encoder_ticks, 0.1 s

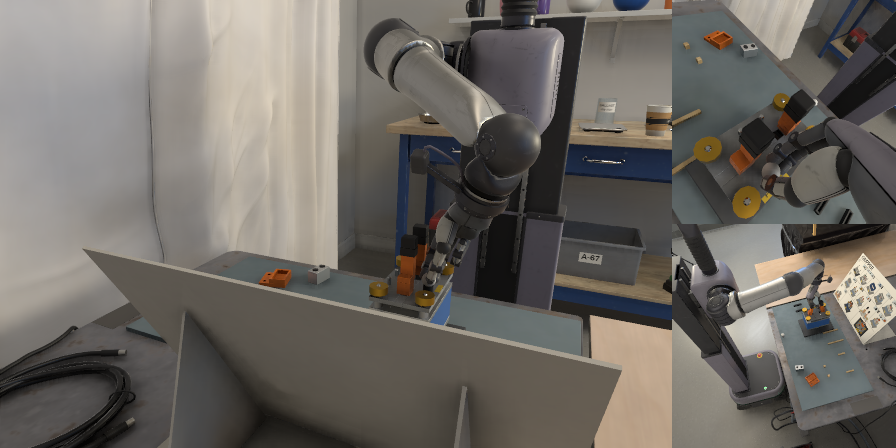R joints 99 1 57 64 114 92 48, 506 -16 882, 37 -25 -89, -91 -27 -30, 10, tips 12 27 104, 20 49 106, 5 49 105, -8 36 46. Torso joints 774. Base. Camera 1098 141 1146, -85 -43 -31, -45 89 0
3173,2061,2699,2776,3345,3096,2596,10,12,27,104,20,49,106,5,49,105,-8,36,46,774,0,0,2048

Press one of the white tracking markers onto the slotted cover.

3173,2062,2698,2776,3345,3095,2596,0,15,39,101,19,40,103,5,46,104,-8,36,47,774,0,0,2048
